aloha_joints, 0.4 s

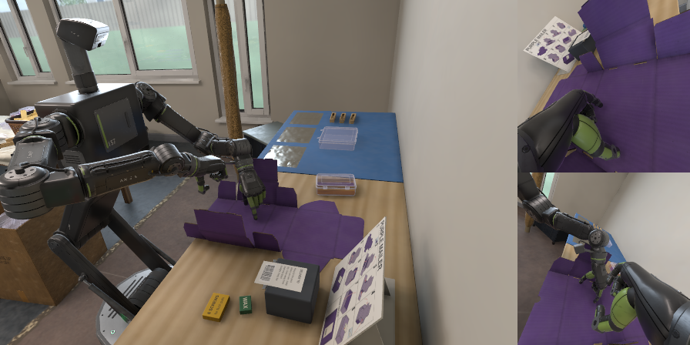R joints 87 50 -92 106 110 -35 -24, 472 -62 185, 4 30 -95, 36 89 29, 27, tips 16 18 106, 16 76 108, 6 44 74, -10 40 66, -21 39 60. L joints 39 19 -41 87 47 -70 -12, 532 55 22, -1 0 -100, -64 76 1, 58, tips 15 3 124, 15 -97 125, 6 -44 74, -10 -40 66, -22 -39 60. Torso joints 419. Base. Camera 904 -820 658, -31 83 -46, 95 31 -8
[0.685, 0.338, -0.707, 1.526, 0.812, -1.229, -0.201, 0.61, 0.015, 0.003, 0.124, 0.015, -0.097, 0.125, 0.006, -0.044, 0.074, -0.010, -0.040, 0.066, -0.022, -0.039, 0.060, 1.511, 0.871, -1.613, 1.849, 1.914, -0.609, -0.412, 0.28, 0.016, 0.018, 0.106, 0.016, 0.076, 0.108, 0.006, 0.044, 0.074, -0.010, 0.040, 0.066, -0.021, 0.039, 0.060, 0.419, 0.000, 0.000, 0.000]

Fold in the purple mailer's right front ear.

[0.656, 0.296, -0.717, 1.543, 0.672, -1.219, -0.036, 0.61, 0.015, 0.003, 0.124, 0.015, -0.097, 0.125, 0.006, -0.044, 0.073, -0.010, -0.040, 0.065, -0.022, -0.039, 0.060, 1.567, 0.999, -1.692, 2.052, 1.727, -0.675, -0.290, 0.23, 0.017, 0.020, 0.106, 0.016, 0.073, 0.107, 0.006, 0.044, 0.074, -0.010, 0.040, 0.066, -0.021, 0.039, 0.060, 0.419, 0.000, 0.000, 0.000]
